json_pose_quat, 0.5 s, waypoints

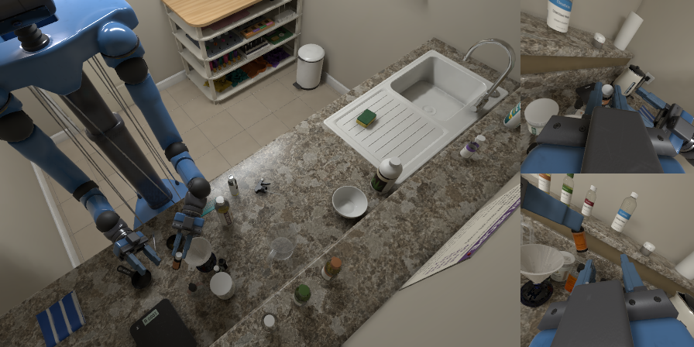R 680 -99 276, 98 20 -7, 21 -77 60, 48. L 718 -1 303, 63 -76 -17, -70 -65 30, 21. Base. Camera 1104 79 1215, -43 28 -86, 61 79 -4
{"right": {"position": [0.680, -0.099, 0.276], "rotation": [0.147, 0.668, 0.301, 0.664], "gripper": 0.048}, "left": {"position": [0.718, -0.001, 0.303], "rotation": [0.361, 0.736, -0.214, 0.532], "gripper": 0.021}, "base": [0.000, 0.000, 0.000]}

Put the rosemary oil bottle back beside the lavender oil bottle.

{"right": {"position": [0.680, -0.098, 0.275], "rotation": [0.147, 0.667, 0.301, 0.665]}, "left": {"position": [0.720, 0.178, 0.283], "rotation": [0.304, 0.733, -0.442, 0.419], "gripper": 0.018}}
